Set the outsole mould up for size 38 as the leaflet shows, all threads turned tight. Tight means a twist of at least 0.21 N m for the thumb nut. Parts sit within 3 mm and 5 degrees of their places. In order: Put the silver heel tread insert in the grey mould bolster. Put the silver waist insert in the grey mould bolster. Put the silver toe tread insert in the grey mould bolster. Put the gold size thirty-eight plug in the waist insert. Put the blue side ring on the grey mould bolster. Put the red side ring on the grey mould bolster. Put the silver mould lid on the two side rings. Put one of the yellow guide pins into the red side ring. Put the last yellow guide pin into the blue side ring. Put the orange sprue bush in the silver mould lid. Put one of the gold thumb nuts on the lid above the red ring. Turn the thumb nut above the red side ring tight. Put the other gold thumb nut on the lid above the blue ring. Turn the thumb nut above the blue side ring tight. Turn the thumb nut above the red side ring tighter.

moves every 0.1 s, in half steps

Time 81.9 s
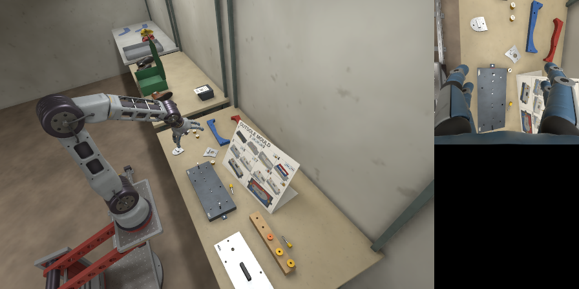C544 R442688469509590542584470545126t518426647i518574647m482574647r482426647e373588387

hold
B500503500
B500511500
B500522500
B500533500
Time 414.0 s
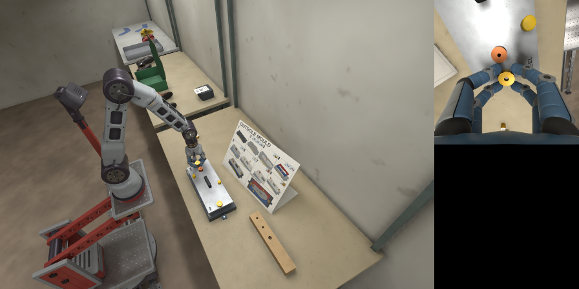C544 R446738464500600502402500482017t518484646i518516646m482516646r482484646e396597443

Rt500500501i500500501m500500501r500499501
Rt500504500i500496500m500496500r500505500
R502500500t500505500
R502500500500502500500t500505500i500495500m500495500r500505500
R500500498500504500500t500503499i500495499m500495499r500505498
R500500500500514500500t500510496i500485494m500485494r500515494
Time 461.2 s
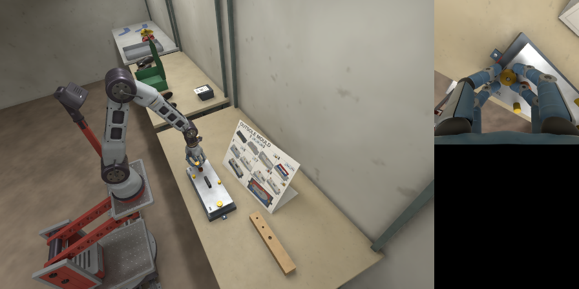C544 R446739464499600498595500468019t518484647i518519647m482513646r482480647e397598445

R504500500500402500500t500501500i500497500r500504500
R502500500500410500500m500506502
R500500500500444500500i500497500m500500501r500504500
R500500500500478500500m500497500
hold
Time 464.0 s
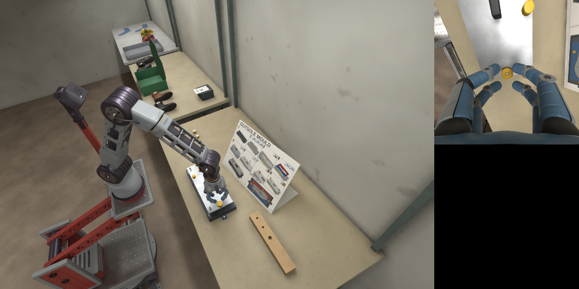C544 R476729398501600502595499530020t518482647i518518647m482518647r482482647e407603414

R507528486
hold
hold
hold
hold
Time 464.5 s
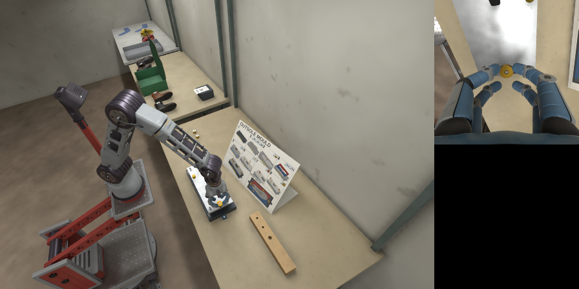C544 R477732396501600501595498531020t518482647i518518647m482518647r482482647e410605413

R500504502498500502500
R500512502
R500524502498498502500
R500530500
R500528500
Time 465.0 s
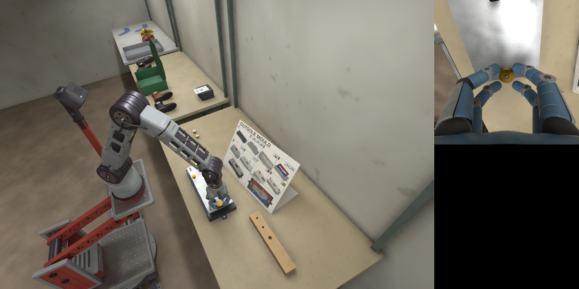C544 R477737397500600499595500531020t518482647i518518647m482518647r482482647e413606413

R500518500
hold
hold
hold
R500502502t500504500i500496500m500496500r500505500
R500504502500502500500t500505500i500494500m500495500r500506500
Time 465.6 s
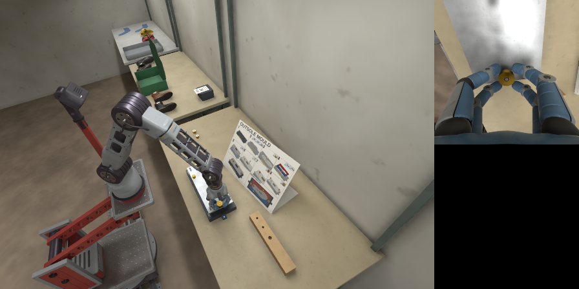C544 R477739397500600499595500531016t518484647i518516647m482516647r482484647e414607413

R500504502t500505500m500495500r500506500
R500502500500504500500t500505500i500495500m500495500r500505500
R500502500500514500500t500506498i500491497m500492497r500510496
R500502500500530500500t500511494i500482491m500482491r500519490
R500502502500552500500t500505497i500492496m500490495r500511495
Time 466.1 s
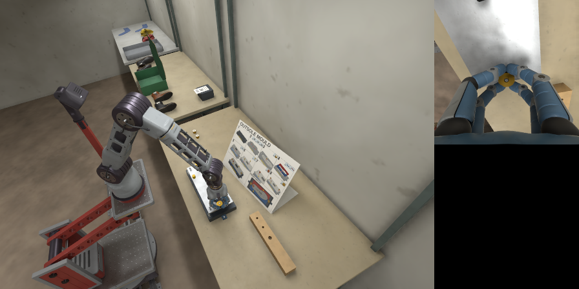C544 R477740397500600499599500516000t519493644i518506644m482510645r482491645e415608413

R500500502500572500500t500501499i500497498m500493497r500507497
R500498502500582500500t500505498i500492496m500490496r500512495
R500498502500578498500t500509496i500486493m500484493r500517492
R500498502500550498500t500511495i500484492m500482491r500519490
R500498502500522500500t500510496i500485493m500483492r500517492
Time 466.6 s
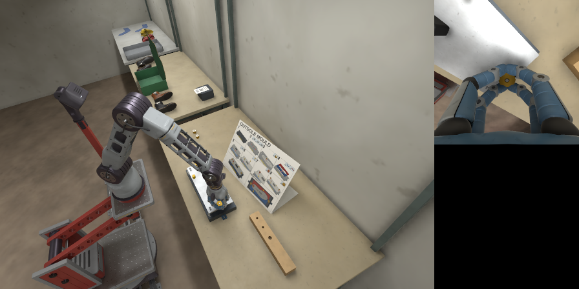C544 R477740397500600499592500460000t519496643i518504643m482507644r482495644e415608413

Rt500508497i500487494m500485493r500515493
Rt499505498i500490495m500487494r500512494
R500496502500504500500t499502500i500494498m500491497r500508497
R500498502500528500500t499500500i500497499m500494498r500505498
R500498502500554498500t499499501i500499500m500495499r500503499
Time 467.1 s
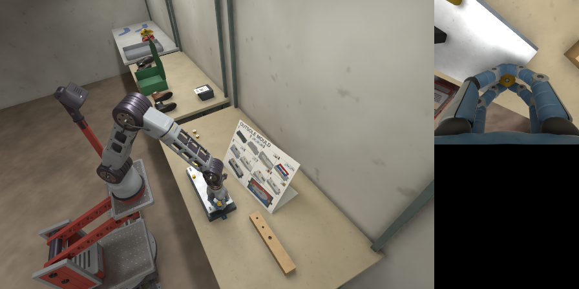C544 R477740397499600499585500448000t519496644i518505644m482509645r482494645e415608413

R500498502502570498500t499498501i500499500m500496499r500501499
R500498502502570500500t500498501i500501500m500497499r500500499
R500500502500546500500t500498501i500501501m500497500r500499500
Rt500497501i500502501m500498500
hold
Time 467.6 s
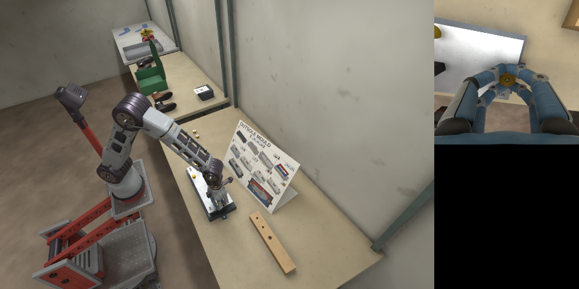C544 R477739397500600499559500419000t519492646i518505645m482510646r482494645e415608413

Ri500503501r500498501
R500500502500506500500m500499500
R500500502500530500500
R500500502502556500500
R500500500502570500500r500499500
R500500500500570500500r500498501
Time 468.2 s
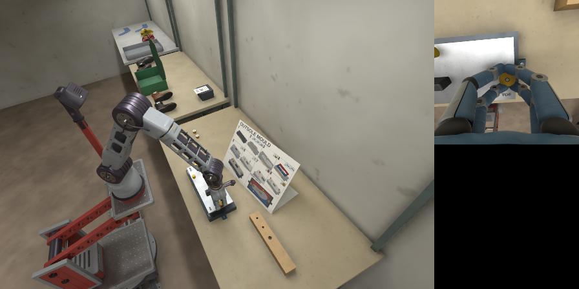C544 R477739397499600500531500405000t519491646i518503644m482512647r482497645e415608412

R500500502500546500500i500506502r500496501
Rr500495502
hold
Ri500505502r500495501
hold
Rt500499500i500508502m500499499r500493501
Rt500495500i500512502m500503500r500488502
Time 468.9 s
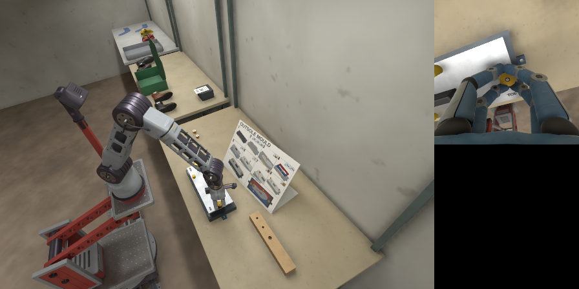C544 R477739397499600500513500401000t519490646i518503644m482513646r482498644e415608413

Rt500492500i500515502m500505500r500485502
R500500500500498500500t500492501i500516503m500506501r500483503
R500498500500474500500t500492502i500519504m500506501r500480504
R500498500500454500500t500492502i500521504m500507501r500478504
R500498500500464500500i500523504m500506501r500478504
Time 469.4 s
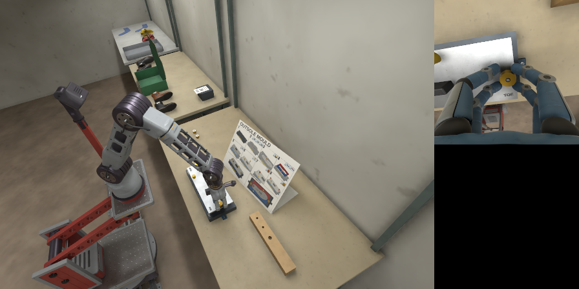C544 R477739397499600500534500406022t519481647i518519646m482519646r482480647e415608413

Rt499496501i500510502m500501501r500495501
Rt499500500i500499500m500498500r500501500
Rt500509497i500484496m500488496r500514496
R500500500t500513495i500479493m500483493r500519493
R500490500t500506497i500489496m500492496r500510496
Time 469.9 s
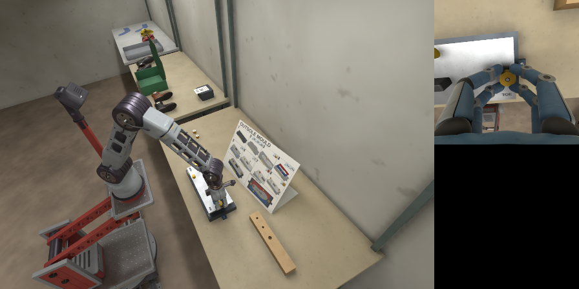C544 R477739397499600500536500407006t518489643i518511643m482510644r482490643e415608413

R500472500t500492501i500507501m500508501r500492501
R498442500t500483503i500517503m500517503r500483504
R496416498t500486503i500517503m500517503r500484504
R488406495i500510502r500490502
R481408491
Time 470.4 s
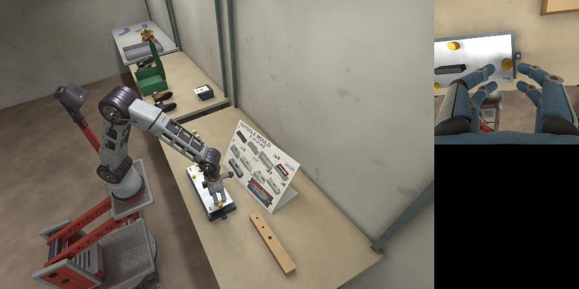C544 R475721396500600500536500407038t518473647i518527647m482527646r482473647e405601415

R473416488
R473426486
R479448491
R488470495
R496490498
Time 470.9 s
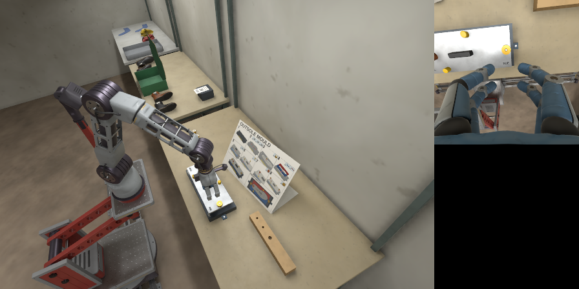C544 R470707394500600500536500407039t518473647i518527647m482528646r482472647e393596417

hold
hold
R500500500
hold
hold
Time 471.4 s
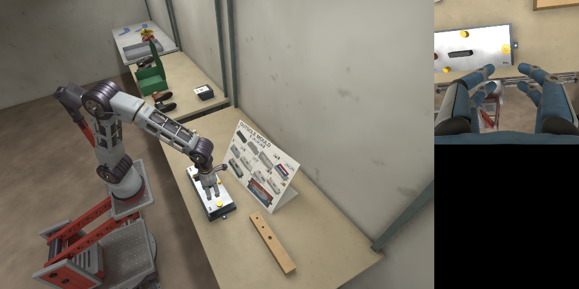C544 R470707394499600500536500407039t518473647i518527647m482528646r482472647e393596416

hold
hold
hold
hold
hold
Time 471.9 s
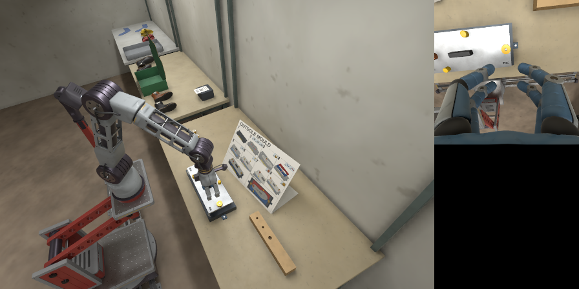C544 R470707394499600500536500407039t518473647i518527647m482528646r482472647e393596416

done
